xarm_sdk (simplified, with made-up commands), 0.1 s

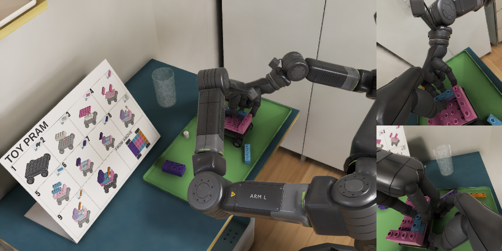R 476 -103 42, -3 77 -64, 99 -5 -10, 44, tips 15 17 124, 24 77 125, 6 76 125, -10 40 66, -21 39 59. L 473 -78 84, -1 -2 -100, -12 99 -2, 9, tips 15 -34 124, 25 -58 125, 2 -59 125, -10 -43 56, -22 -42 51. Base. Camera -26 767 1034, 44 -54 -71, -82 -57 -8
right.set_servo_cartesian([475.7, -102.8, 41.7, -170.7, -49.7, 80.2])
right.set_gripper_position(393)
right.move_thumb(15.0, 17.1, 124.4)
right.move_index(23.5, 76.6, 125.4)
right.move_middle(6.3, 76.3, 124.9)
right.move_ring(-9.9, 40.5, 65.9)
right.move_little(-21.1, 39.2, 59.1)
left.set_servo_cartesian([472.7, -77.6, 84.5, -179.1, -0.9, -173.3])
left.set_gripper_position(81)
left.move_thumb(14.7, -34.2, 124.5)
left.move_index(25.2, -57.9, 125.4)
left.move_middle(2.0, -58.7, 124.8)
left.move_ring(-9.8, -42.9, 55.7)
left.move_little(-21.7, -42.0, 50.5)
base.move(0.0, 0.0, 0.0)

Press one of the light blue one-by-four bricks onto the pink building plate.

right.set_servo_cartesian([475.3, -103.7, 36.5, -171.0, -49.2, 80.5])
right.set_gripper_position(391)
right.move_thumb(6.1, 18.0, 122.9)
right.move_index(23.5, 76.8, 125.4)
right.move_middle(6.3, 76.4, 124.8)
right.move_little(-20.7, 39.2, 59.3)
left.set_servo_cartesian([472.7, -76.4, 74.3, -180.2, -1.2, -173.2])
left.set_gripper_position(0)
left.move_thumb(20.8, -70.4, 106.8)
left.move_index(20.6, -39.9, 117.7)
left.move_middle(5.2, -42.8, 116.8)
left.move_ring(-10.0, -43.2, 55.6)
left.move_little(-21.0, -41.2, 51.1)
base.move(0.0, -0.1, 0.0)
